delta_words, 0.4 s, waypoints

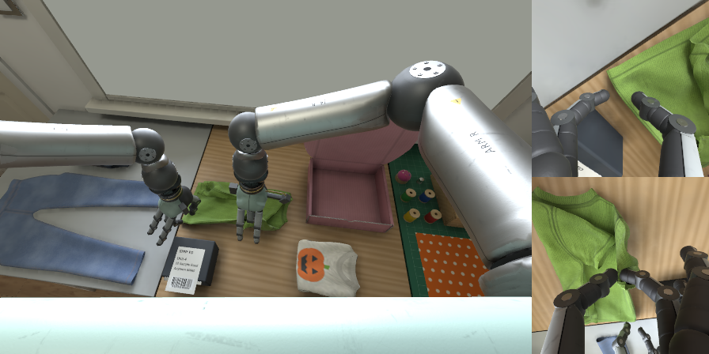R -34 642 287, -1 100 -5, -17 -5 -99, 0, tips 0 -11 143, 23 78 145, 0 6 143, -23 78 145. L -248 696 299, -3 100 -2, 71 3 70, 26, tips 0 23 145, 23 -103 129, 0 -21 147, -23 -101 131. Base. Head 0 57. Camera 748, 0 84 54, 100 0 0

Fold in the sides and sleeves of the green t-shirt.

R up 4 away 1 close 1t500512495i500500500m500483491r500500500 L right 2 down 4 near 3 cw 1 tipright 1 open 9t500505500i500500500m500495500r500498498 B500500500
